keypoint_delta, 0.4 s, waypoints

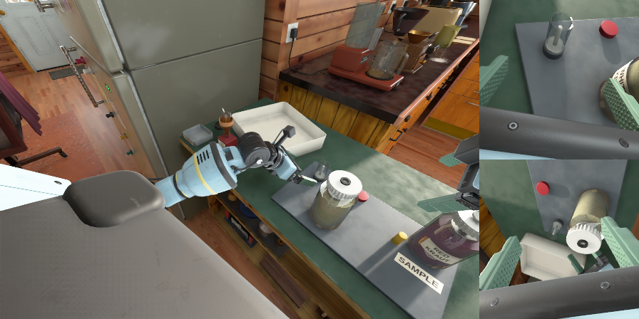R 346 266 214, 6 91 41, -62 35 -70, 92. L 195 459 422, 77 59 23, 30 -3 -95, 110. Base. Camera 558, 0 70 71, 100 0 0

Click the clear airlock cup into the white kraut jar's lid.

R566460403508452534505488561 L584482517483533522452525510 B500500500
